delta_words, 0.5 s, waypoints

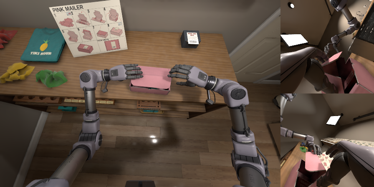R 177 476 265, -67 65 36, -64 -75 16, 77, tips 15 1 125, 25 93 126, 5 92 125, -15 90 122, -36 86 110. L -29 523 311, 77 54 34, -63 73 26, 84, tips 15 3 125, 25 -97 125, 5 -96 125, -15 -91 122, -36 -86 110. Base. Head 0 69. Camera 1526, 0 93 36, 100 0 0

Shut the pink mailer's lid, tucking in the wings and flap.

R left 21 up 14 near 15 tipnear 15 cw 3 tipleft 2 close 23t500511499i499486500m500488500r500490500l501495499 L right 0 close 2t500499500i501501500m500502500r500500500l499497499 B500500500
